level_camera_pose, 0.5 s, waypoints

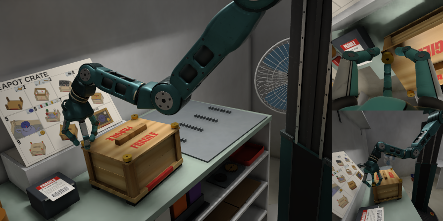R -320 441 891, -2 100 3, 100 2 -8, 39, tips 0 -28 151, 24 14 152, -25 14 152. Base. Camera 619, -4 37 93, 99 11 0
R420610473498600503600502492039t500500500i500500500m500500500 B500500500

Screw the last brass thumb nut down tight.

R424610472500600501600500492044t500498501i501501500m498501501
